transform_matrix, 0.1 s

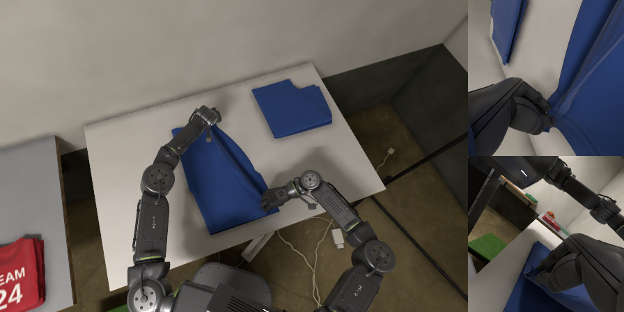R 430 -42 64, -28 30 -91, -49 77 40, 0, tips 13 31 104, 18 42 106, 3 44 107, -11 38 102, -24 40 92. L 730 283 50, 11 56 -82, -72 62 32, 0, tips 13 -33 104, 17 -46 105, 3 -42 106, -11 -39 103, -23 -39 91. Base. Camera 176 22 1080, 39 10 -92, 27 -96 1
right matrix: -0.825 -0.491 -0.280 0.430 -0.561 0.772 0.300 -0.042 0.069 0.404 -0.912 0.064; gripper: 0.000; thumb: 0.013 0.031 0.104; index: 0.018 0.042 0.106; middle: 0.003 0.044 0.107; ring: -0.011 0.038 0.102; little: -0.024 0.040 0.092
left matrix: -0.686 -0.718 0.113 0.730 -0.553 0.617 0.560 0.283 -0.472 0.322 -0.821 0.050; gripper: 0.000; thumb: 0.013 -0.033 0.104; index: 0.017 -0.046 0.105; middle: 0.003 -0.042 0.106; ring: -0.011 -0.039 0.103; little: -0.023 -0.039 0.091
base: 0.000 0.000 0.000

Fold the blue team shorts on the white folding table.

right matrix: -0.822 -0.488 -0.293 0.437 -0.565 0.763 0.314 -0.052 0.071 0.424 -0.903 0.047; thumb: 0.020 0.072 0.075; index: 0.014 0.015 0.088; middle: 0.005 0.027 0.097; little: -0.023 0.040 0.092
left matrix: -0.687 -0.720 0.098 0.734 -0.552 0.605 0.574 0.277 -0.472 0.340 -0.813 0.040; thumb: 0.020 -0.075 0.074; index: 0.016 -0.021 0.091; middle: 0.005 -0.027 0.097; ring: -0.010 -0.039 0.103; little: -0.024 -0.039 0.091
